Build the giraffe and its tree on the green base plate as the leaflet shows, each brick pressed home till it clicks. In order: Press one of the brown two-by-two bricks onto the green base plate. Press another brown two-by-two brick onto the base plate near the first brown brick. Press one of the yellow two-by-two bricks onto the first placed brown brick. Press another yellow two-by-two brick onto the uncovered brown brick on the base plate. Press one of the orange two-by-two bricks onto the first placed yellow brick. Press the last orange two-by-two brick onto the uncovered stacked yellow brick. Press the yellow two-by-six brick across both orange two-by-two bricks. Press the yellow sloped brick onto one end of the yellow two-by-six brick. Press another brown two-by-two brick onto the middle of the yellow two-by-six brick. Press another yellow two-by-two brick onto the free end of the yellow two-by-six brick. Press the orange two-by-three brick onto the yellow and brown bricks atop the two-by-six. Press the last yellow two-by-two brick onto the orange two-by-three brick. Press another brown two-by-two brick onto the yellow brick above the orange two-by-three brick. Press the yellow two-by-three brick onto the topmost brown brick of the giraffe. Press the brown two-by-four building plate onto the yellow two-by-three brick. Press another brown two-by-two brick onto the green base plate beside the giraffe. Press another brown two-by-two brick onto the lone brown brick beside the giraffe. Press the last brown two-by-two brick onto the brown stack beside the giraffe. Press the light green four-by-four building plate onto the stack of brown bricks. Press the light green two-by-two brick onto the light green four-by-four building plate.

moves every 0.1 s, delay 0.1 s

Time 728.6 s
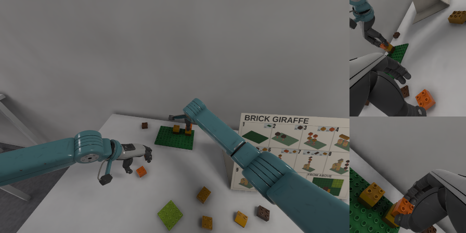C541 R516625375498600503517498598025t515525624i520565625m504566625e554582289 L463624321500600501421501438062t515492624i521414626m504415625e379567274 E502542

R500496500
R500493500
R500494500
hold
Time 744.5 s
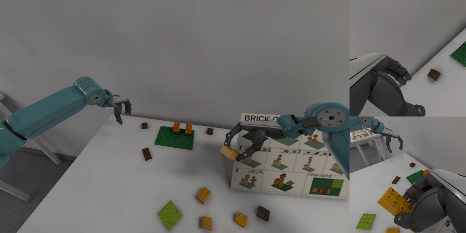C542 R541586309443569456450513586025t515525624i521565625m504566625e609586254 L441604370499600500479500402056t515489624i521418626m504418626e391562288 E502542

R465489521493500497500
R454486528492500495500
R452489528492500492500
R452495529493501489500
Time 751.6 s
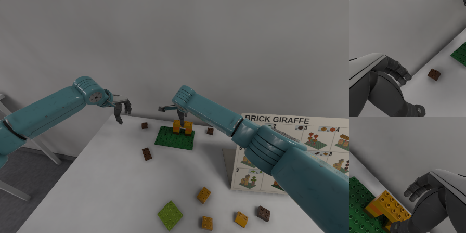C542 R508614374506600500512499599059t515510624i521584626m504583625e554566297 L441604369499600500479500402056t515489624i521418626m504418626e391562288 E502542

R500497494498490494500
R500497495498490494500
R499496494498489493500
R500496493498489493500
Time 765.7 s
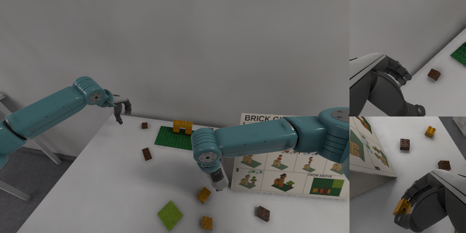C542 R532622311503583556541550423026t515526624i521566625m504566625e583552296 L441604370499600500479500402056t515489624i521418626m504418626e391562288 E502542

R490494512507509505500
R490493513507510505500
R489492515508511505500
R489491515508510505500
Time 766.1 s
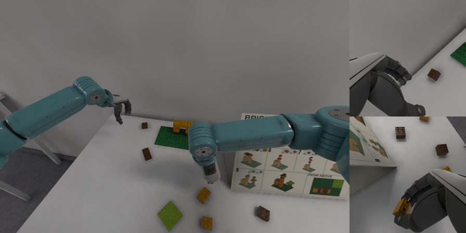C542 R527619318507576564525561425026t515526624i521566625m504566625e582552296 L441604370499600500479500402056t515489624i521418626m504418626e391562288 E502542

R490492512507509505500
R492493511506509505500
R492493511506510505500
R491492512506511505500
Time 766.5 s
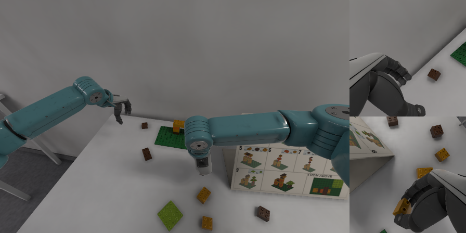C542 R523615324512570571510570429026t515526624i521566625m504566625e579551297 L441604370499600500479500402056t515489624i521418626m504418626e391562288 E502542

R489491514507512506500
R489490514507512507500
R491491513507512507500e495496502
R492491512506511507500
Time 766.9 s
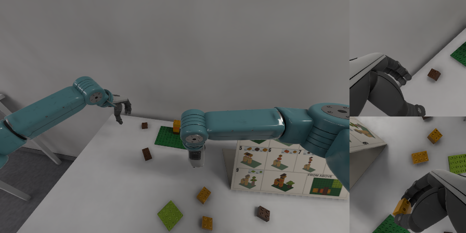C542 R519611330518564574492576436026t515526624i521566625m504566625e577551298 L441604370499600500479500402056t515489624i521418626m504418626e391562288 E502542

R493492511505510506500
R493492510505510506500
R493493510505510506500
R493492511505511506500
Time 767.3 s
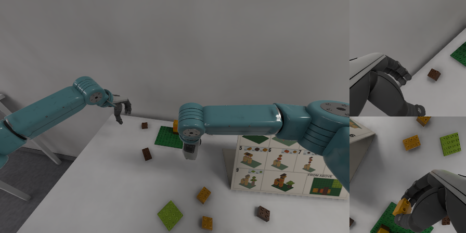C542 R517608335525560576475580445026t515526624i521566625m504566625e576550299 L441604369499600500479500402056t515489624i521418626m504418626e391562288 E502542

R493491512505512507500
R493491512505513508500
R493491511505513508500
R494492510504512507500
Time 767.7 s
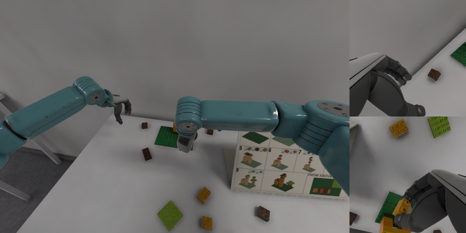C542 R514604339532557575458580457026t515526624i521566625m504566625e574550299 L441604369499600500479500402056t515489624i521418626m504418626e391562288 E502542

R494493509503510507500
R495494509503510507500
R496494509504510506500
R496493509504511507500
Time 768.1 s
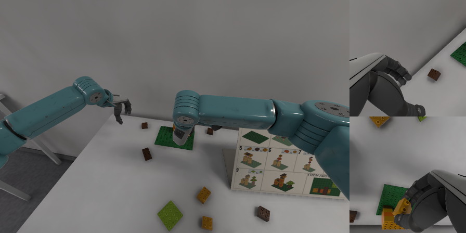C542 R512601343539557572444577469026t515526624i521566625m504566625e572550299 L441604370499600500479500402056t515489624i521418626m504418626e391562288 E502542

R495493509504511508500
R497496506502508505500
hold
hold
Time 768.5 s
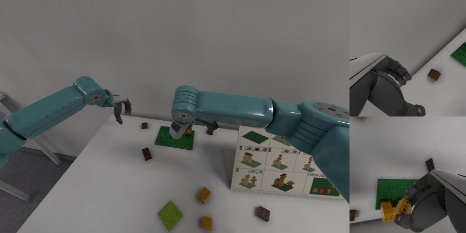C542 R510598347543558569434573481026t515526624i521566625m504566625e571551299 L441604369499600500479500402056t515489624i521418626m504418626e391562288 E502542

hold
R499497505502505504500
R497494509503511507500
R496493510503513509500
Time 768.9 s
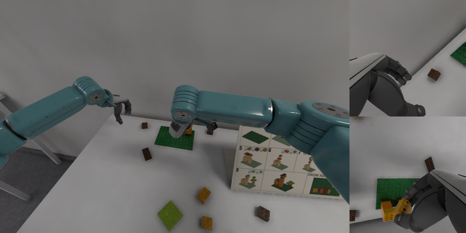C542 R510598347544558569433572483026t515526624i521566625m504566625e571551299 L441604370499600500479500402056t515489624i521418626m504418626e391562288 E502542

R496493510503513509500
R497495509502512508500
R497496508502511507500
R497496507502510507500
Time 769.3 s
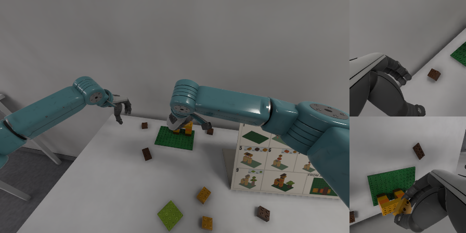C542 R509596351549561562423563499026t515526624i521566625m504566625e569552300 L441604370499600500479500402056t515489624i521418626m504418626e391562288 E502542

R498496507502510507500
R499496508502511508500
R499496509502513509500
R499496509502514509500
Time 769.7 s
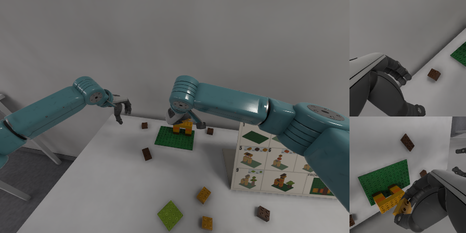C542 R508594354552564556417555513026t515526624i521566625m504566625e568552300 L441604370499600500479500402056t515489624i521418626m504418626e391562288 E502542

R498496509502513509500
R499497508502512508500e498499500
R499498507502510507500
R500498506502510507500
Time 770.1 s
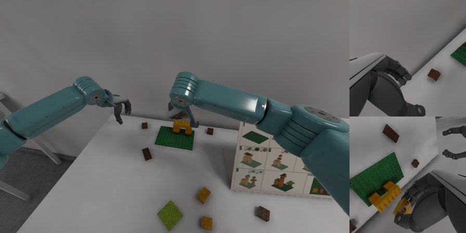C542 R508593358553570547415542533026t515526624i521566625m504566625e567553300 L441604370499600500479500402056t515489624i521418626m504418626e391562288 E502542

R500499506501510507500
R500499507501511508500
R500499508501512508500
R501499508501513509500
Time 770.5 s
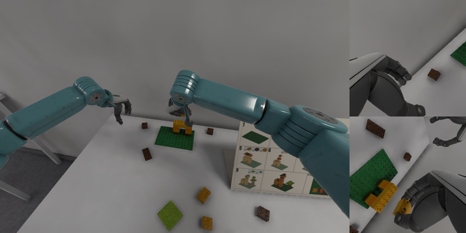C542 R508592360552575540418532547026t515526624i521566625m504566625e566554300 L441604370499600500479500402056t515489624i521418626m504418626e391562288 E502542

R502499508501513509500
R502501507501512508500
R501501506501511507500
R501501505501510507500
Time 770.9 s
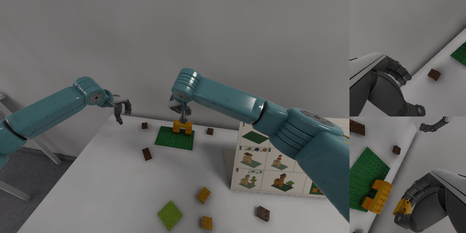C542 R508592363550581533424523560026t515526624i521566625m504566625e565556299 L441604370499600500479500402056t515489624i521418626m504418626e391562288 E502542

R501501506500510507500
R502502507500511508500
R502502507500513508500
R503503506500513509500
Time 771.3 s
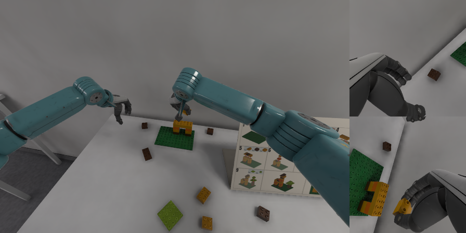C542 R509593366544586525433513573026t515526624i521566625m504566625e564558299 L441604370499600500479500402056t515489624i521418626m504418626e391562288 E502542

R503503506501513509500
R503504506501512508500
R502504505500511506500
R502505505500510506500
